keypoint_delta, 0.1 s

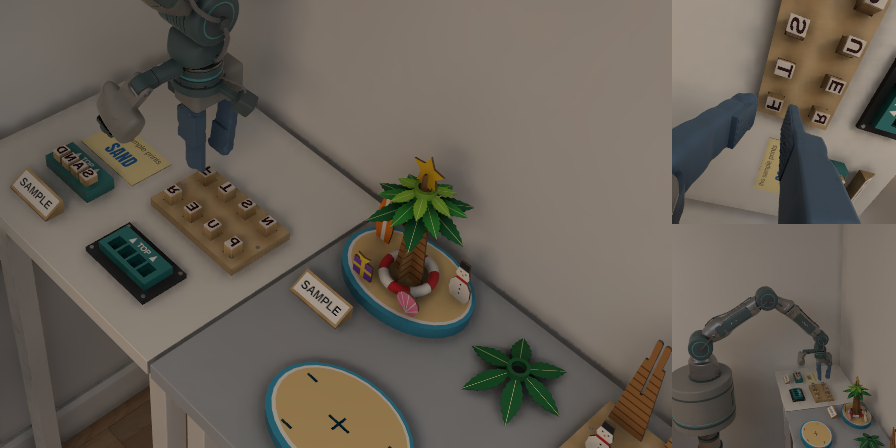R -96 1044 1128, 0 100 1, -71 1 -71, 28. Camera 1928, 6 71 70, 100 -9 0

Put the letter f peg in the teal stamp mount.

R503510499500501499499501500
